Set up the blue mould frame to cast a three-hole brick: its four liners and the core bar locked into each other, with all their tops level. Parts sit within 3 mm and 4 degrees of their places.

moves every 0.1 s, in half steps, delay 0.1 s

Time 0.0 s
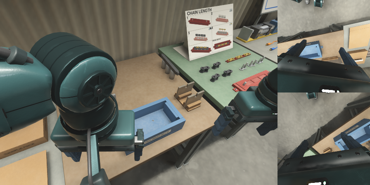C546 R565582294500600500400500498110e634547269 L487575277501600501400501498110e440503219

hold
B503499503
B511496512
B523492524
B535488537
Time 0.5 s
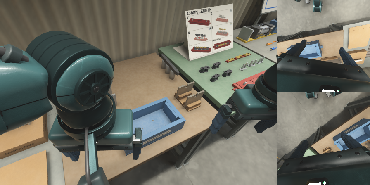C546 R564581297500600501400500496110e633547272 L485575278501600501400501496110e441503220

B545485547
B552483555
B558482560
B562481564
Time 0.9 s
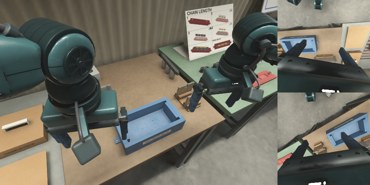C546 R553582317500600501402500481110e626546300 L478575288500600501402501481110e442503222

B563481566
B561481565
B557482561
B552483555
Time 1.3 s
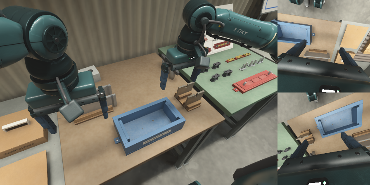C546 R533582342500600500407500463110e609546338 L466575299500600501407501463110e443503227

B544486546
B534489536
B523492525
B512496513
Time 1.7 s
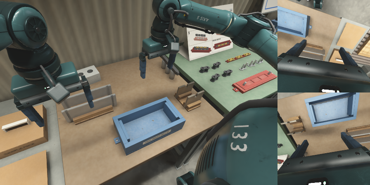C546 R518582356500600500413500451110e591547365 L456575304500600501413501451110e443503231

hold
hold
hold
hold
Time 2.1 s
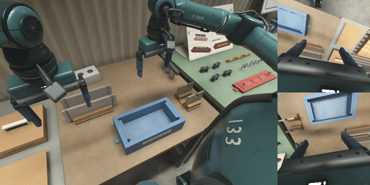C546 R516582357500600500413500450110e588547368 L455575304500600501413501450110e443503231

hold
hold
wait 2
L496500500500498500500
L490496498503494499500
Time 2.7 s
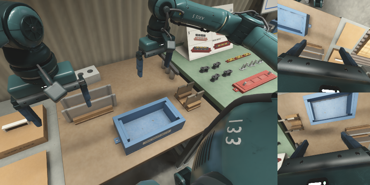C546 R516582357500600500413500450110e588547368 L455575304500600501413501450110e443503231

L480492496504488500500
L468490493509480500500
L458490490512474499500
L449488486512468497500e495516456
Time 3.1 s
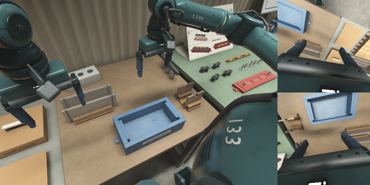C546 R516582357500600500413500450110e588547368 L451573304500600505418503443110e442504227

L442488483513464495500e498520451
L436490481516460494500e494530445
L433494477517456490500e491542441
L432500475519452487500e491548441
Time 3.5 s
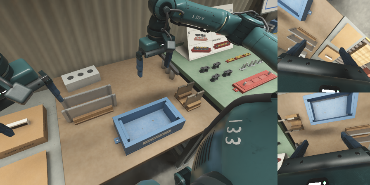C546 R516582357500600500413500450110e588547368 L439571300502599515436513424110e441510217

L435510474518450484500
L439518475518450479500
L444528478518450475500
L452540485517452472500
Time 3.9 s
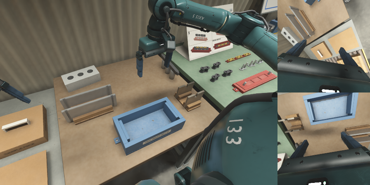C546 R516582357500600500413500450110e588546368 L424572294506595531470531410110e438522204

L460550496513456471500e487588479
L473560508510460467500e483600495
L487568519505464465500e483600510
L503572534500470465500
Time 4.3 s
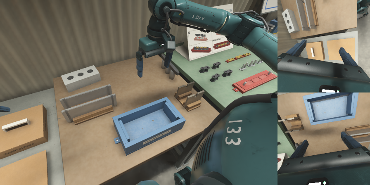C546 R516582357500600500413500450110e588547368 L415582293514589544510543410110e436542199

L516578544496476465500e481588544
L529572559490482467500e483566558
L542566573486486472500e481558577
L554560581482492477500e485556589
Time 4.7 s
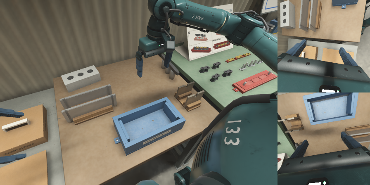C546 R516582357500600500413500450110e588547368 L418598301528584546537534414110e432561208

L557548580479496484500e489544595
L561536579478500490500e491526601
L561524579477502497500e494510602
L560514577477502503500e500498605
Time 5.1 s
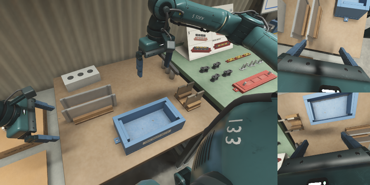C546 R516582357500600500413500450110e588547368 L430609319539586534543515411110e429571229

L556506571476502509500e504486600
L549498563478502516500e508476595
L540492557480502520500e512470588
L534486552483502523500e515462581
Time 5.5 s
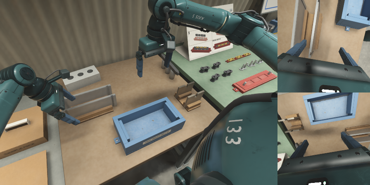C546 R516582357500600500413500450110e588546368 L442611334535592517542501409110e430568251

L526482544485500524500e517460571
L518478538487498525500e519460561
L512478533491498525500e519462552
L508478527492498523500e518464543
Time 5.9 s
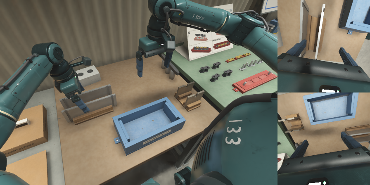C546 R516582357500600500413500450110e588547368 L448607344519598506542497409110e433560267

L506480522494496519500e516468533
L504482517496496518500e514476528
L501486512498498514500e510480517
L501490507499500508500e507484514
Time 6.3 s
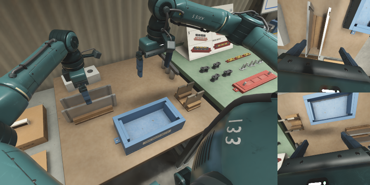C546 R516582357500600500413500450110e588547368 L449603349504600501544499410110e437553275

L500496504
hold
hold
hold
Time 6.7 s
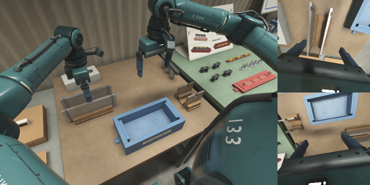C546 R516582357500600500413500450110e588546368 L450602350500600500544500410110e438551276

R516508503500514500460e523492503 L498514499500500500460
R535518505500530500460e543488506 L498530499500498500460
R559530506500550500460e562502508 L499542497500498500460
R576538507500566500460e580516507 L501544498500500500460
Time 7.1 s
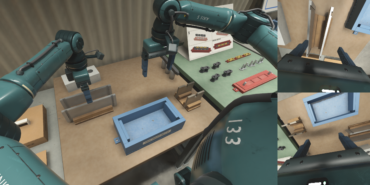C546 R521584358500600501407500463091e593545369 L449606350500600500545500411094e438553276

R587546510500574500460e589520502 L501544498500500500460
R591546512498578499467 L501544498500500500463
R592548510498580499500 L500544500
R592548510500582500500 L500544500500500500463
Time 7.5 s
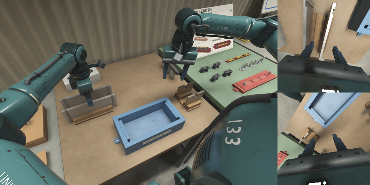C546 R540594360500600500402500518055e611549369 L449616350500600500545500411058e438557276

R592548510500580500500 L500538500
R591546512498580499500 L498530499500500500460
R587544510498574499500 L500516500500500500464
R577540508500566500500
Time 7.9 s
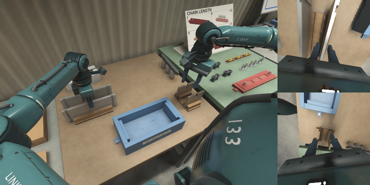C546 R559604362499600500429500570044e632554364 L449623350500600500545500411022e438561276

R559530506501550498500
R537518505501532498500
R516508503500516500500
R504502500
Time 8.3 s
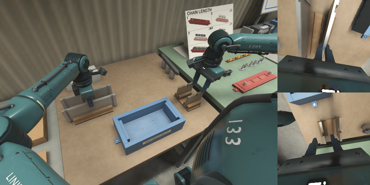C546 R570610364500600500455499589044e645556358 L450623350500600500545500411010e438562276

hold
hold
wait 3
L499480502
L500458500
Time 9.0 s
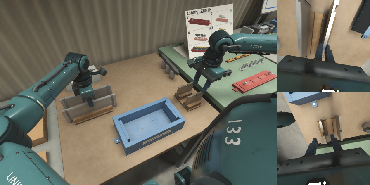C546 R570610363499600500456500590044e646556357 L450623350500600500545500411010e438562276

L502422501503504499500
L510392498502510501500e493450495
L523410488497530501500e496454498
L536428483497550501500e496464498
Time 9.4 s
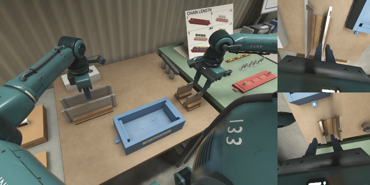C546 R570610363499600500456499590044e646555357 L451606349500600501539501408013e437555275

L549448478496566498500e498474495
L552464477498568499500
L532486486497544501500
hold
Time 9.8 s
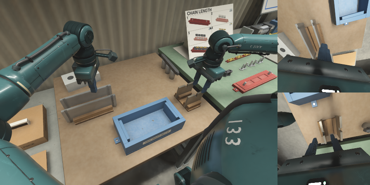C546 R570610363499600500456500590044e646556357 L461597345500600500495500400000e437549275

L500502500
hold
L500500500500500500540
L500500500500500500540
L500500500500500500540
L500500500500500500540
